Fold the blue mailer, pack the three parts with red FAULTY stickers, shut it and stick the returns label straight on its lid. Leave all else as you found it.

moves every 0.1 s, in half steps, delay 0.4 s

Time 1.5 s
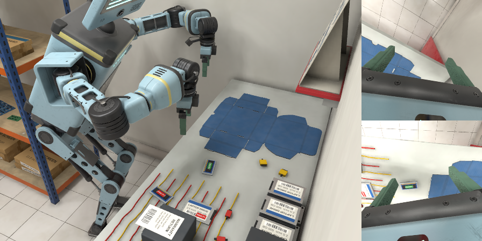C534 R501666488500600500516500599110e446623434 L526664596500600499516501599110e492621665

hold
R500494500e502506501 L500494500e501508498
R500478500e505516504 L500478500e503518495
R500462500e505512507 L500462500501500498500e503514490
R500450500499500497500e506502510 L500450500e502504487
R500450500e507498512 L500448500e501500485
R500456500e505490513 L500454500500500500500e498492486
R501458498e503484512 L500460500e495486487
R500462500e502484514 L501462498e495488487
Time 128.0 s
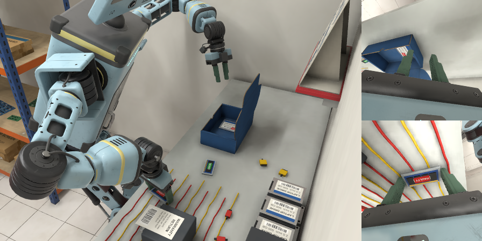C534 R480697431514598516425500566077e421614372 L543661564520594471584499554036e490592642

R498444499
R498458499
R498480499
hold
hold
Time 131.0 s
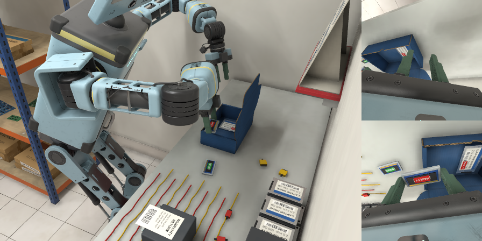C534 R526671496519598492536500593077e500604428 L543661564520594471584499554036e490592642

R505572509
R500578500
R501574498e498538508
R498554499
R500532500
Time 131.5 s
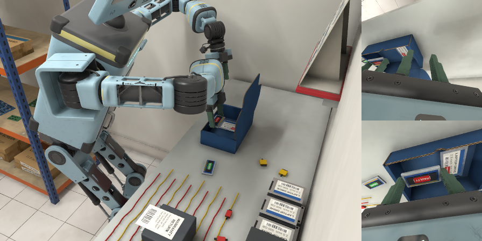C534 R532682511518598490545500589077e504612443 L543661564520594471584499554036e490592642

hold
R500504500500500500510
R500504500500500500508
hold
hold
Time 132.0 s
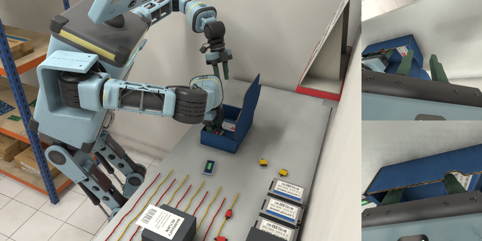C534 R532696511518598491545500589077e503618444 L543661564520594471584499554036e490592642

hold
hold
R501458498
R501414498
R499392493e499434479
R491402482e495436473
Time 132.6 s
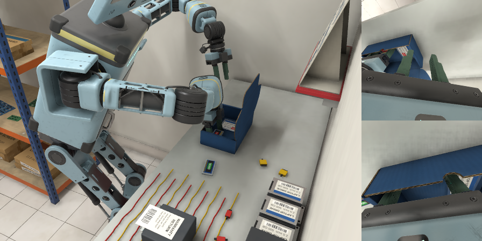C534 R532696511518598491545500589085e503619444 L543661564520594471584499554036e490592642

R480430450e486454442
R468462420e476472417
R463480404e467482404
R462490401e459486402
R460498400
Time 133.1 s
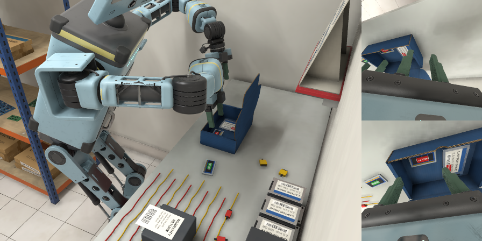C534 R530673506519598491544500590085e502605436 L543661564520594471584499554036e490592642

R462498401500500500500
R462500401
R462498401e429496409
R463498402e421496415
R464498400e415500423
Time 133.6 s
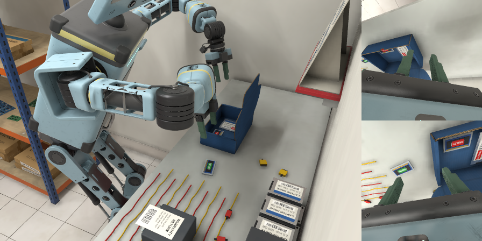C534 R520670479519598491544500590085e490602410 L543661564520594471584499554036e490592642

R464500400e408506428
R465500398499498502500e399510433
R465500398e393510441
R465502398e390514451
R467500399498500499500e385516457
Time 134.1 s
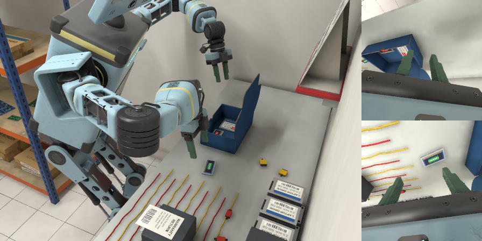C534 R511670452519598491544500590085e468602387 L543661564520594471584499554036e490592642

R467500399e386520469
R465498398
R465498398
R465502398499498502500
R466500401
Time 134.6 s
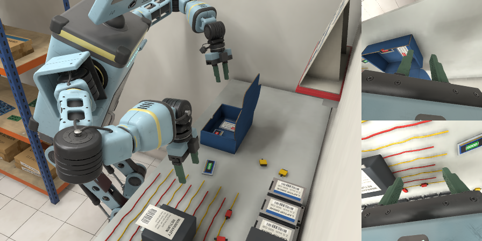C534 R502670424519598491543500590085e437607373 L543661564520594471584499554036e490592642

R465500398498500499500
R465500398498500499500e422520513
R465500398e435524515
R467500399
R465500398
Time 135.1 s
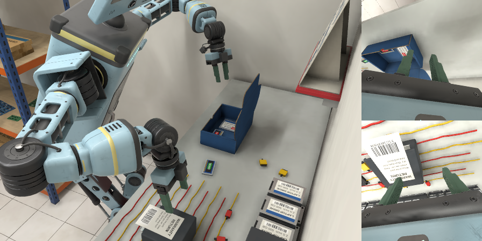C534 R493670396519598492543500590085e410612372 L543661564520594471584499554036e490592642

R464500400
R464502400e472512511
R466504401497498501500
R465514403
R465530407
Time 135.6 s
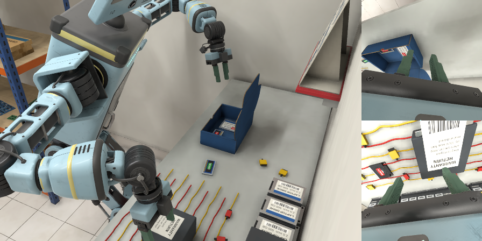C534 R484670369519598492542499591085e396616376 L543661564520594471584499554036e490592642

R468554420
R475568441e504508500
R485546468e505506498
R495516491e500502500
hold
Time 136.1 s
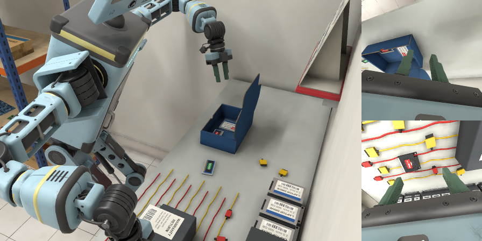C534 R475676343519598492541500591085e393617377 L543661564520594471584499554036e490592642

hold
R506522496
R510548494500502500500
R510560494
R509556495500502500500
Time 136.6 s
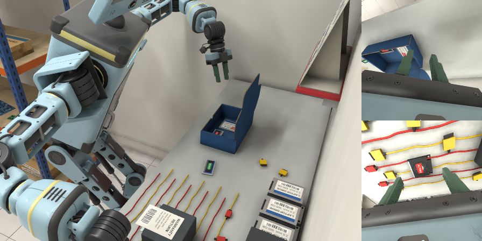C534 R474682339519598491541500591085e393618377 L543661564520594471584499554036e490592642

R507542495
R506526496
R503512499
hold
R500506500500500500494
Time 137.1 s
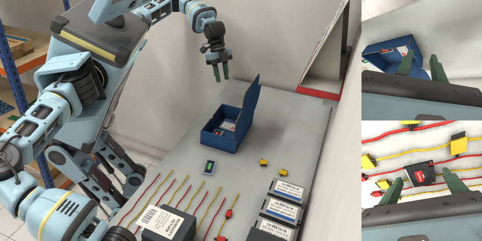C534 R476696338518598491543500590085e400616375 L543661564520594471584499554036e490592642

hold
R500506500499500502494
hold
R499506497500500500494
hold
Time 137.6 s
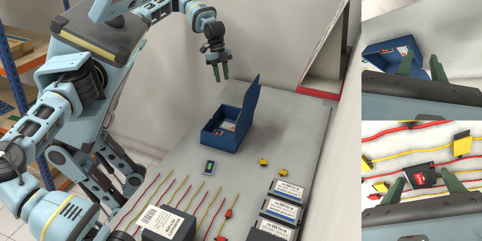C534 R476697338519598492543500590079e400616374 L543661564520594471584499554036e490592642

R498504499498500499494
hold
R499506497499502502494
hold
R499506497499500502494
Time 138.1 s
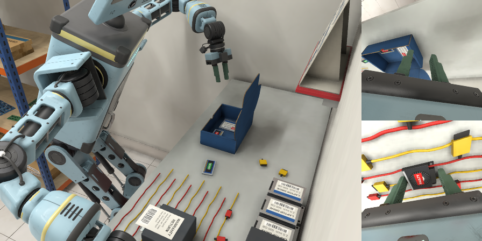C534 R477697338519598491542500591063e400616375 L543661564520594471584499554036e490592642

hold
R498492499
R496470498
R497450501500500500500
R498444504e484508505
R497456501
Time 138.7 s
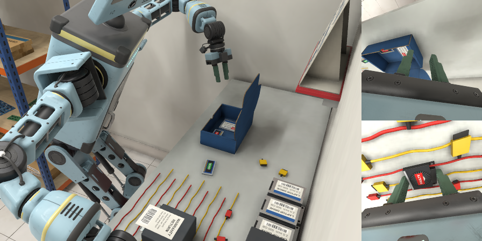C534 R476696338518598491543500590059e400616375 L543661564520594471584499554036e490592642

hold
hold
hold
hold
R516468530
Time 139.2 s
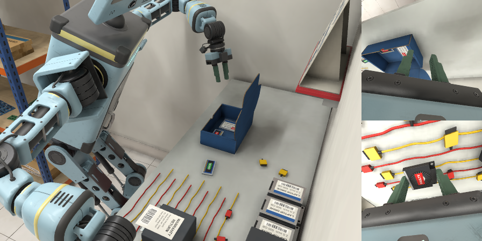C534 R476685338519598491543500590059e396617376 L543661564520594471584499554036e490592642

R532438562
R537438583
R537456592e507504499
R537474598
R535488602
R533498605
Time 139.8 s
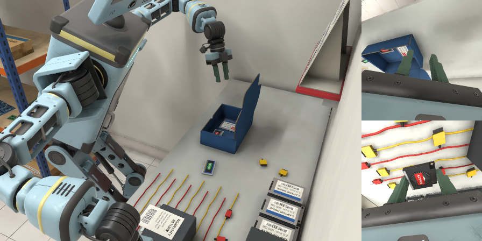C534 R480677347519598491543500590059e396616376 L543661564520594471584499554036e490592642

R535498606503500499500
R535498606
R533498605
R533496605
R533496605500502500500
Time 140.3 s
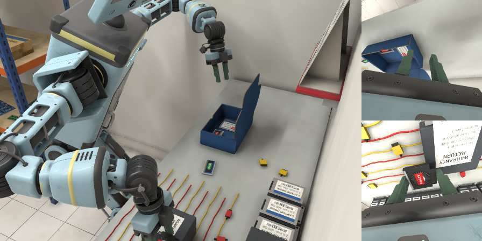C534 R489672374518598490543501590059e402615374 L543661564520594471584499554036e490592642

R533498605
R533498605
R533496605503500499500e603476508
R533496605e611470519
R534496603e614472527
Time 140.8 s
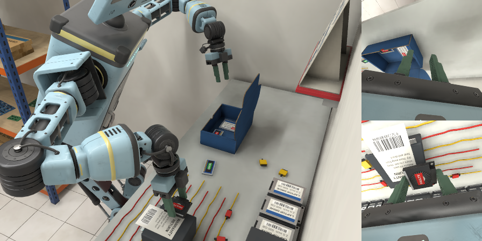C534 R497672403518598490544501590059e421610372 L543661564520594471584499554036e490592642

R533500605e616480537
R532498607e617482548
R533496605e610482556
R533498605e605488563
R535496606e599490571
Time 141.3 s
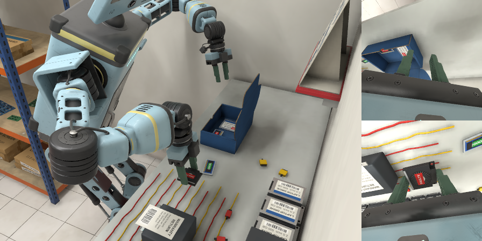C534 R505671432518598490544501590059e451604378 L543661564520594471584499554036e490592642

R536500604500502500500e595494582
R542498601e584494583
R547500599e574500585
R552500594e564504587
R556502594e558508591
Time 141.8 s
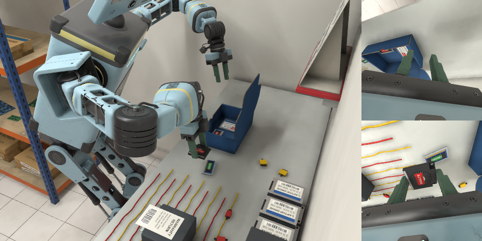C534 R514670461518598490544500590059e480600397 L543661564520594471584499554036e490592642

R560504592e549508591
R561508590e542512592
R561518584e534518590
R555548560e525534572
R548574530e515546547
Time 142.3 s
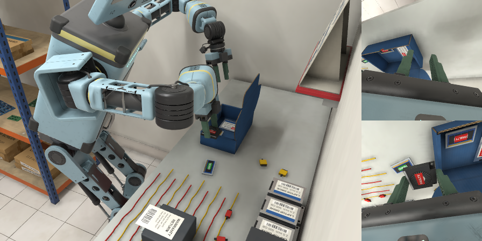C534 R527671487518598490545501589059e497602422 L543661564520594471584499554036e490592642

R531600504e507560526
R517600493e502558514
R506574492e499542506
R503540495
R501514498
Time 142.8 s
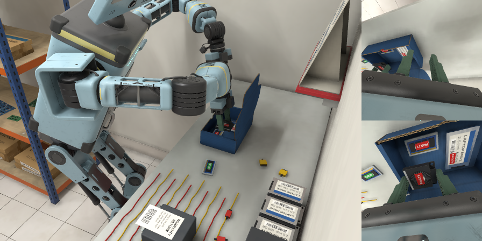C534 R541683504518598490545501589059e503612440 L543661564520594471584499554036e490592642

R498504499500500500510
R498504499500500500508
hold
hold
hold
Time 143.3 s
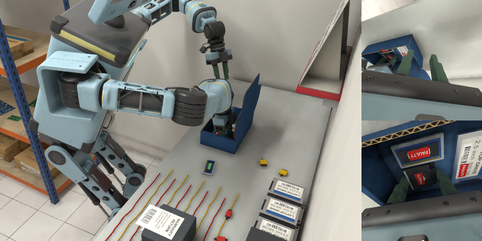C534 R543696503519598490545500589059e503618441 L543661564520594471584499554036e490592642

hold
R499484497 L525492494495516496520
R499464497 L547484490492530494500
R500452500 L555480487491536491500
R497454501 L554482486489536490500
R497454501e500470496 L554482486489534490500
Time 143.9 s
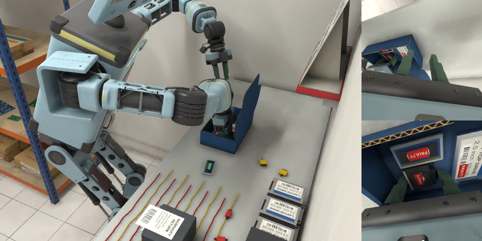C534 R542695503519598490545500589067e503617441 L545660564520593469586499551037e491593642

R496452503e498468495 L555480487489534490500
R491454505501494498500e497468492 L555480487489536490500
R487456505502488496500e496472485 L554482486489536490500
R483460498504478493500 L551482483491536491500
R480462490503470488477 L551480478491536491500
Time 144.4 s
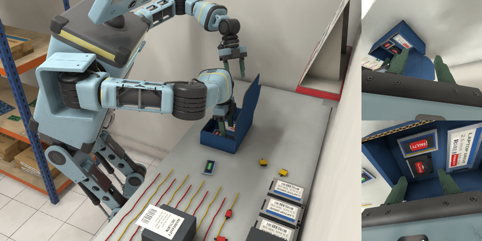C534 R542682504519598490545500589067e503610439 L560655560515588455598494520056e496596638

R478466480505466485500 L551478474489534490500
R477474471504464487500 L548482470489534490500
R476480466504466487500 L544482466489536490500e539510434
R476484464504466487500 L541480462489536490500
R476488462504466487500 L538480459492534489500
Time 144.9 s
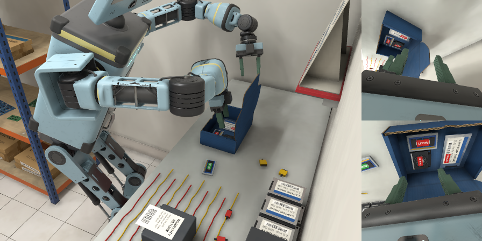C534 R537672502528596499524494597053e500603429 L574649555504582443598486488056e506601627

R477488460504466487500e457490430 L534482459491532491500
R480488459504466487500e453492432 L519488474494520495500
R482484460504466487500 L506498492
R485482462504466487500 L501502503
R493476463503466486500
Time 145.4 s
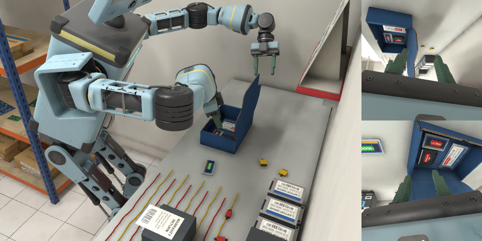C534 R531667492539591514490489599044e491601410 L585644545491577436588476459056e517604605

R502474463503466486500
R510470467504466487500
R518468473504466487500
R524468478504466487500
R528468483504466487500
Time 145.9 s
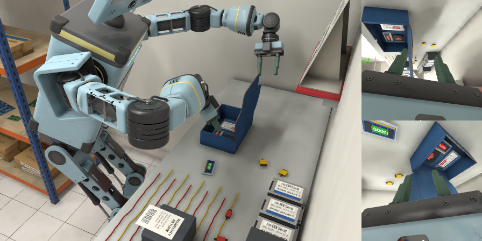C534 R528662481543585531458489590044e476601393 L586643544490576436586475456056e518604603

R532468485504466487500
R536472491503466486500
R538476496503464486500e504502502
R539488508503464486500
R539500517503468486500
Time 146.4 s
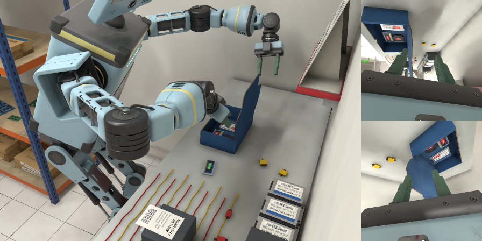C534 R535653476540578548430491571044e467601386 L586644544490576436586475457056e518604603

R532512527503476488500
R525520530504486493500
R522526533501492498500
R519526534
R517526533
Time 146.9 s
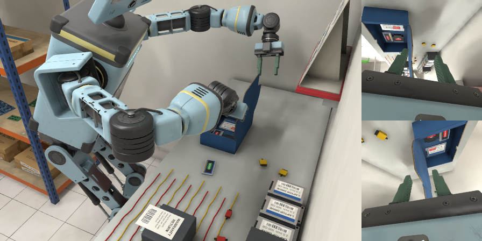C534 R545650479533571562412499547044e472605389 L586644544490576436586475457056e518604603

R515528532
R515526529e523502522
R513520524
R508510515
hold
